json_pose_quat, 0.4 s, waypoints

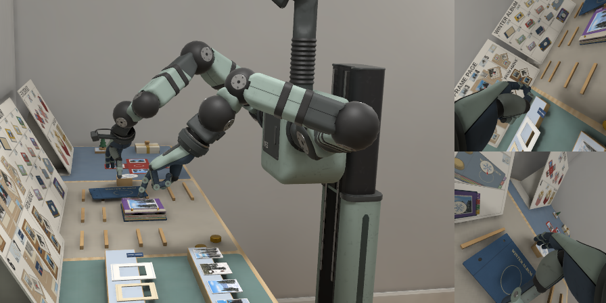R 533 -146 68, -1 -1 -100, 17 -98 1, 81, tips 13 -22 96, 18 101 96, 4 102 98, -10 102 95. L 455 361 134, 0 -1 -100, -95 30 -1, 0, tips 28 -66 79, 24 -93 102, 4 -34 54, -9 -32 49. Base. Camera 612 1556 469, -22 -96 -19, -97 22 3
{"right": {"position": [0.533, -0.146, 0.068], "rotation": [0.005, 0.996, 0.087, -0.007], "gripper": 0.081, "thumb": [0.013, -0.022, 0.096], "index": [0.018, 0.101, 0.096], "middle": [0.004, 0.102, 0.098], "ring": [-0.010, 0.102, 0.095]}, "left": {"position": [0.455, 0.361, 0.134], "rotation": [0.001, 0.592, -0.806, 0.006], "gripper": 0.000, "thumb": [0.028, -0.066, 0.079], "index": [0.024, -0.093, 0.102], "middle": [0.004, -0.034, 0.054], "ring": [-0.009, -0.032, 0.049]}, "base": [0.000, 0.000, 0.000]}

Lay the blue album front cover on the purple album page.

{"right": {"position": [0.533, -0.145, 0.054], "rotation": [0.005, 0.999, 0.051, -0.009], "thumb": [0.012, -0.023, 0.096], "middle": [0.003, 0.102, 0.097]}, "left": {"thumb": [0.028, -0.066, 0.080], "index": [0.024, -0.092, 0.102], "ring": [-0.009, -0.032, 0.050]}}
